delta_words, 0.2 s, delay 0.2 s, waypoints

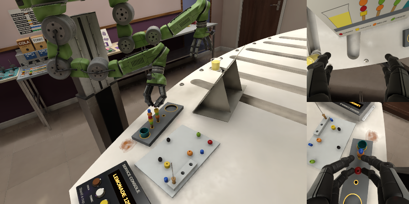R -60 457 719, -23 84 -50, -91 0 42, 14, tips 19 -15 146, 18 15 146, -18 16 147, -18 -16 147. L 257 354 1103, 0 100 0, -79 0 -62, 126, tips 18 74 147, 18 -74 147, -18 -74 147, -18 74 147. Base. Camera 595, -7 52 85, 99 14 0

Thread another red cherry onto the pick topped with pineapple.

R right 1 down 13 ccw 1 open 1t500500500i500500500m500492498r500508498 L right 0 ccw 1 B500500500
